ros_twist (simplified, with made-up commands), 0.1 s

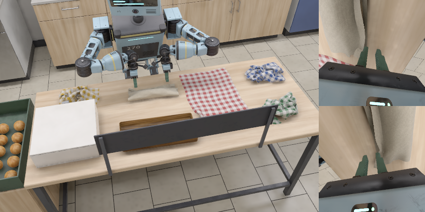R 368 -82 36, 25 0 -97, 97 -7 25, 22. L 356 138 34, 25 1 -97, -97 7 -25, 22. Base. Camera 1912 -170 1386, -69 11 -71, 19 98 -3

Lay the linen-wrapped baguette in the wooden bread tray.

right_twist: {linear: {x: -0.011, y: -0.014, z: 0.091}, angular: {x: 0.04, y: 0.18, z: 0.00}}
right_gripper: {position: 0.022}
left_twist: {linear: {x: -0.009, y: 0.025, z: 0.094}, angular: {x: 0.02, y: 0.18, z: -0.01}}
left_gripper: {position: 0.022}
cmd_vel: {linear: {x: 0.000, y: 0.000}, angular: {z: 0.00}}
